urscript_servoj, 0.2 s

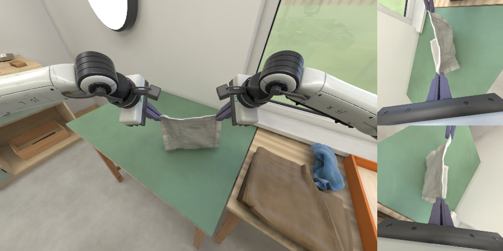R joints 81 41 -68 114 -117 83 -25, 547 -113 228, 55 21 -81, 82 0 57, 3. L joints 95 44 -85 114 -111 73 -21, 547 113 227, 55 -21 -80, -82 0 -57, 3. Torso joints 293. Base. Head 0 41. Camera 154 0 530, 75 0 -66, 0 -100 0
servoj([1.4223, 0.7243, -1.1953, 1.9879, -2.0397, 1.4460, -0.4321]) # right
rq_move(249) # right
servoj([1.6639, 0.7687, -1.4895, 1.9878, -1.9419, 1.2670, -0.3599]) # left
rq_move(250) # left
set_torso([0.293])
set_base([0.000, 0.000, 0.0000])
set_head([0.0011, 0.7199])

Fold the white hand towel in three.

servoj([1.3819, 0.7485, -1.2075, 2.0569, -2.0314, 1.4584, -0.3830]) # right
rq_move(255) # right
servoj([1.6294, 0.7940, -1.5027, 2.0626, -1.9490, 1.2780, -0.3083]) # left
rq_move(255) # left
set_base([0.000, 0.000, -0.0001])
